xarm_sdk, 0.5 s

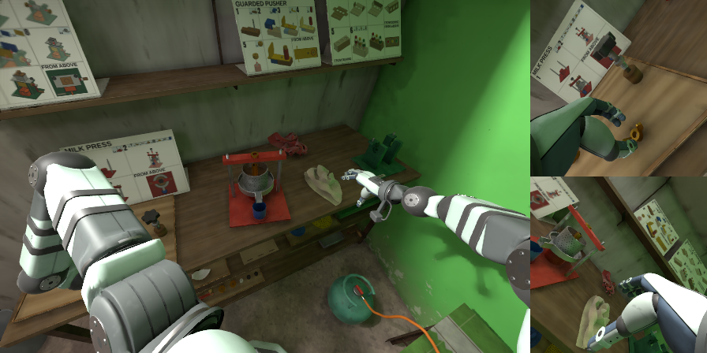R 625 83 246, 21 36 -91, 47 78 41, 81, tips 13 -10 103, 18 89 104, 3 90 105, -11 90 102. L 56 579 53, 0 1 -100, -53 -85 -1, 33, tips 13 -17 104, 20 -62 106, 5 -62 105, -8 -34 56. Base. Head 37 44. Camera 119 53 710, 58 44 -69, 61 -80 0
right.set_servo_cartesian([624.9, 83.3, 245.6, 155.7, -0.3, 149.2])
right.set_gripper_position(850)
right.move_thumb(12.5, -10.4, 103.3)
right.move_index(17.7, 89.0, 104.3)
right.move_middle(3.3, 89.6, 105.3)
right.move_ring(-10.5, 89.9, 102.2)
left.set_servo_cartesian([56.0, 578.6, 52.6, -179.3, 0.2, -32.1])
left.set_gripper_position(347)
left.move_thumb(12.5, -16.5, 104.2)
left.move_index(19.7, -62.0, 105.6)
left.move_middle(5.5, -62.0, 105.4)
left.move_ring(-8.4, -33.6, 55.9)
base.move(0.0, 0.0, 0.0)
head.move(37.3, 43.5)

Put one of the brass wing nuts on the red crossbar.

right.set_servo_cartesian([624.7, 83.6, 245.7, 155.7, -0.3, 149.2])
right.move_thumb(12.5, -10.3, 103.3)
left.set_servo_cartesian([54.2, 580.4, 22.7, -179.5, -0.1, -31.7])
left.set_gripper_position(349)
left.move_thumb(12.6, -16.1, 103.8)
left.move_middle(5.5, -62.1, 105.5)
left.move_ring(-8.2, -33.6, 55.6)
